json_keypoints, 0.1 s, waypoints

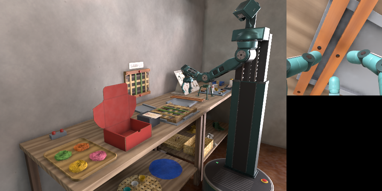R -97 -541 97, 0 0 -100, 100 7 0, 46, tips 0 -31 153, 27 16 153, -27 16 153. Base. Camera 1509 383 492, -70 -68 -23, -69 72 -3
{"arm": {"points": [-97.4, -541.5, 216.8, -129.8, -543.5, 96.7, -64.3, -538.9, 96.9], "thumb": [0.0, -31.0, 152.6], "index": [26.9, 15.5, 152.5], "middle": [-27.1, 15.7, 152.7]}, "base": [0.0, 0.0, 0.000]}

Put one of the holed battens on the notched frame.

{"arm": {"points": [-96.2, -541.6, 216.7, -129.3, -543.5, 96.8, -63.6, -539.2, 96.6], "thumb": [0.0, -30.9, 152.5], "index": [26.7, 16.1, 152.5], "middle": [-27.2, 15.8, 152.6]}, "base": [-0.7, 0.0, 0.066]}
